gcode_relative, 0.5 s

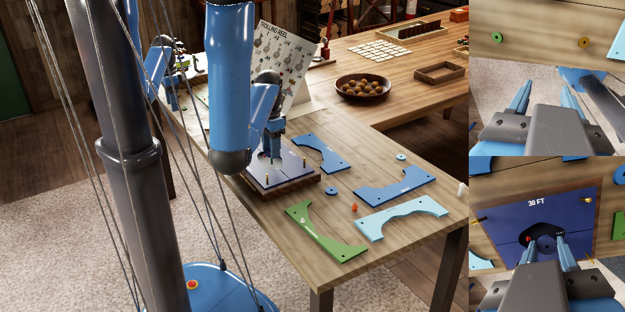R 282 -127 84, 0 0 -100, -35 -94 0, 41. L 289 351 103, 0 0 -100, -42 -91 0, 59. Base. Camera -599 -900 830, 57 61 -54, 69 -72 -8

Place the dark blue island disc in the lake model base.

T1 G91 G1 X0.3 Y-0.1 Z-27.7 A0.0 B0.0 C0.0 S30.8
